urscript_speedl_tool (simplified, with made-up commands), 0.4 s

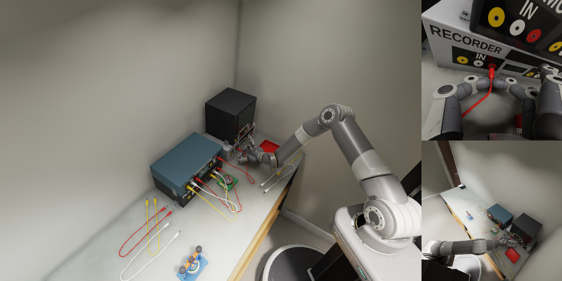R 200 977 989, -53 44 72, 64 -34 68, 2, tips 0 -15 159, 30 103 172, 0 10 160, -30 97 175. Base. Camera 1017, 0 67 75, 100 1 0

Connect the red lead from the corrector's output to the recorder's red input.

speedl(in_tool([0.012, -0.006, 0.019, 0.00, 0.00, 0.00]), a=5)
rq_move(255)
set_thumb([0.000, 0.000, 0.000])
set_index([0.000, -0.004, 0.003])
set_middle([0.000, 0.000, 0.000])
set_ring([0.000, -0.006, 0.002])
set_base([0.000, 0.000, 0.000])
